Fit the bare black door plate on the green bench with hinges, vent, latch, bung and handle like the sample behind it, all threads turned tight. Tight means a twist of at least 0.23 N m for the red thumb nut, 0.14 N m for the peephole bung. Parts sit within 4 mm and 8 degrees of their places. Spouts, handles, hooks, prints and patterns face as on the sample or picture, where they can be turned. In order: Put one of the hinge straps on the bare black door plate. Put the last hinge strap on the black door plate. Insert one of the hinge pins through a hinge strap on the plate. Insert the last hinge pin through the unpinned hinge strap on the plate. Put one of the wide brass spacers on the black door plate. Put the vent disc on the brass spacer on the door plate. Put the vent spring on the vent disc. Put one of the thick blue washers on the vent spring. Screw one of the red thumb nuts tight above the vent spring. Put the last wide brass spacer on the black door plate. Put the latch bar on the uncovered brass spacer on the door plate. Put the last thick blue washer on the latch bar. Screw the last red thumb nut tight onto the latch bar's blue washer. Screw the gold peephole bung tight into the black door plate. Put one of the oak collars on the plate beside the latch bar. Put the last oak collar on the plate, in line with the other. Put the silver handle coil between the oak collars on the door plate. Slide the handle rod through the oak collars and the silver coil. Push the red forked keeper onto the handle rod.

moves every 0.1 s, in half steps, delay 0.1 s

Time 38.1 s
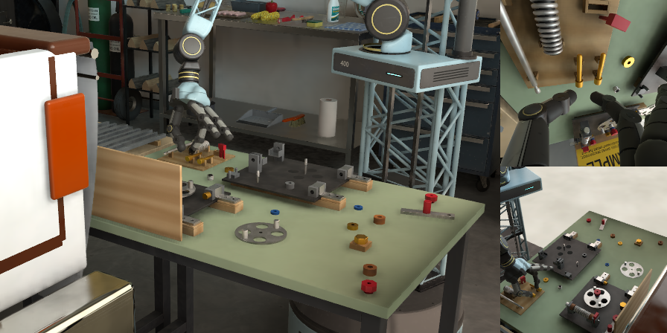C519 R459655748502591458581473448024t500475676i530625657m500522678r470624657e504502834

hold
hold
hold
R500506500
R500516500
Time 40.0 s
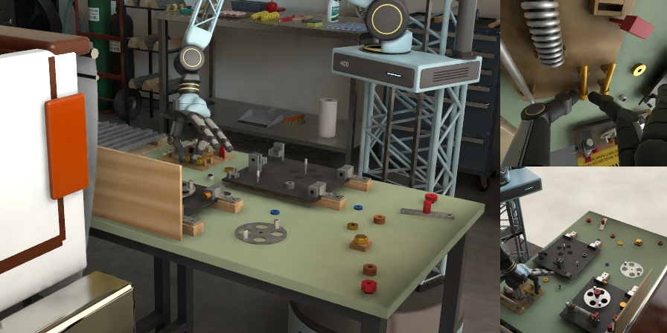C519 R459664748502591458581474448014t500480676i530625657m500517678r470624657e500508833

Rt500506498i500499501m500491497r500499501
Rt500517493i500494505m500476488r500494505
Rt500527487i500493506m500463478r500493506
Rt500529485i500492506m500460475r500492506
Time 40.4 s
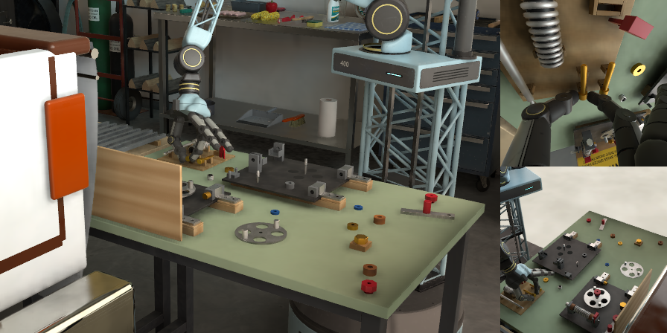C519 R459664748502591458581473448010t500481676i530622659m500514678r470622660e500508833

Rt500524488i500492506m500467481r500492506
Rt500518492i500492506m500475487r500492506
Rt500513495i500492505m500482492r500492505
Ri500492505r500492505
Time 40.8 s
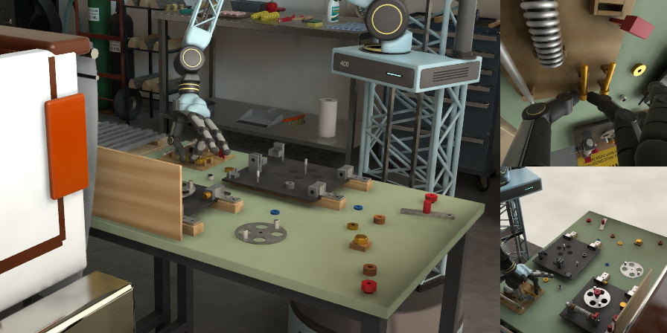C519 R459664748502591458581473448010t500482675i530612667m500515678r470612667e500508833

R500498500i500492505r500492505
R500492500t500513495i500492505r500492505
R502482498i500492505r500492505
R506468496i500493504r500493504
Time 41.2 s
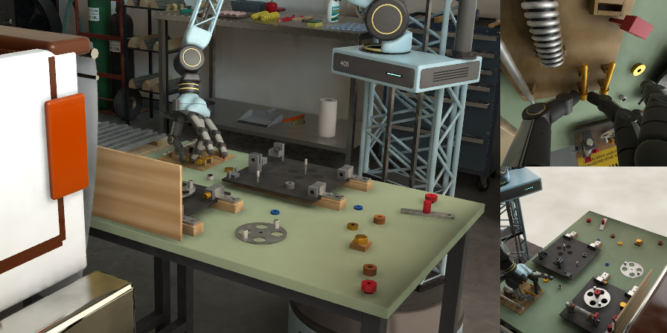C519 R459663748502591458581473448011t500481676i530603673m500515678r470603673e501507833

R516454490502500502500
R532444483t500514494m500479490
R553442471504498504500t500517493m500475488r500499500
R569450462504500506500t500520491m500471485
